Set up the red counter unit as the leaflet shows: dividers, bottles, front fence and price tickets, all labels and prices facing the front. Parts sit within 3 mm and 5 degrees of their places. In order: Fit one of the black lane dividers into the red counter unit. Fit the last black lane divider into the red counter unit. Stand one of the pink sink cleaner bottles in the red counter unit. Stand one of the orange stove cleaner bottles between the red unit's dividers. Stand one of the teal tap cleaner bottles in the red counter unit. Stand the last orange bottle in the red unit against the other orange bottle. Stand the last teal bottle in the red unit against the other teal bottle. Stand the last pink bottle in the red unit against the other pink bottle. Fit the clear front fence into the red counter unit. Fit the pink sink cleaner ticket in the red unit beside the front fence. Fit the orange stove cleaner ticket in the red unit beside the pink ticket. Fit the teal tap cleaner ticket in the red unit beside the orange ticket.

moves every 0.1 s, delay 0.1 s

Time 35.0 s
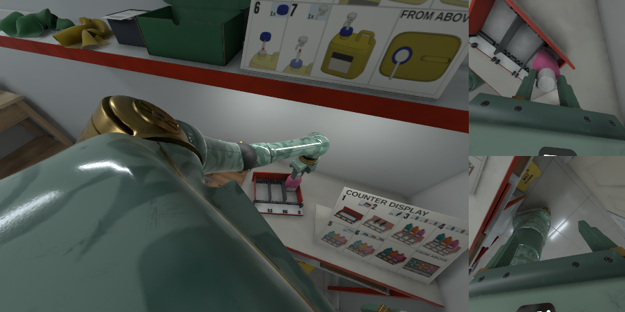C552 R600654220501600500554499416110e580593151 L572658346500600500589500545040e505593322 E557551

L498482501
L494479502
L483480504
L470482507
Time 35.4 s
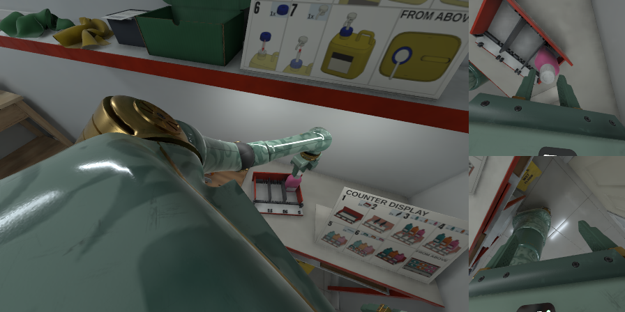C552 R600654220501600500554499416110e580593151 L570649347500600500589500545040e500595324 E557551

L459485509
L452486510
L449488511499502501500
L448491511499505501513
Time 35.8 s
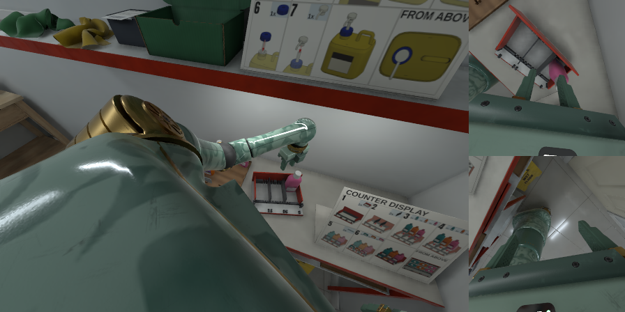C552 R600654220501600500554499416110e580593151 L555643350500600500589499545040e487598327 E557551

L448494511500508501500
L447496511500509501500
L447500511499510501500
L447503511499511500500
